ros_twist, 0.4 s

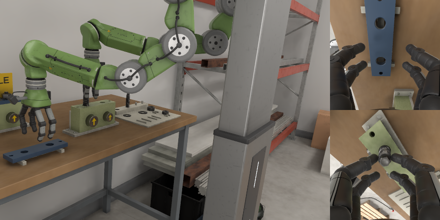R 500 134 150, 1 0 -100, 83 -55 0, 21, tips 18 -19 147, 18 18 147, -18 17 147, -18 -18 146. L 436 414 68, 0 0 -100, 100 0 0, 70, tips 18 44 147, 18 -42 147, -18 -42 147, -18 43 147. Base. Camera -428 957 426, 54 -80 -25, -81 -58 9

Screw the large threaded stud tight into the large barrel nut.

right_twist: {linear: {x: -0.017, y: 0.030, z: -0.002}, angular: {x: 0.00, y: 0.01, z: -2.14}}
right_gripper: {position: 0.002}
right_thumb: {thumb_x: 0.000, thumb_y: 0.050, thumb_z: -0.027}
right_index: {index_x: 0.000, index_y: -0.076, index_z: -0.043}
right_middle: {middle_x: 0.000, middle_y: -0.070, middle_z: -0.038}
right_ring: {ring_x: 0.000, ring_y: 0.068, ring_z: -0.036}
left_twist: {linear: {x: 0.000, y: 0.000, z: 0.000}, angular: {x: 0.00, y: 0.00, z: 0.00}}
left_gripper: {position: 0.070}
left_thumb: {thumb_x: 0.000, thumb_y: 0.000, thumb_z: 0.000}
left_index: {index_x: 0.000, index_y: 0.000, index_z: 0.000}
left_middle: {middle_x: 0.000, middle_y: 0.000, middle_z: 0.000}
left_ring: {ring_x: 0.000, ring_y: 0.000, ring_z: 0.000}
cmd_vel: {linear: {x: 0.000, y: 0.000}, angular: {z: 0.000}}
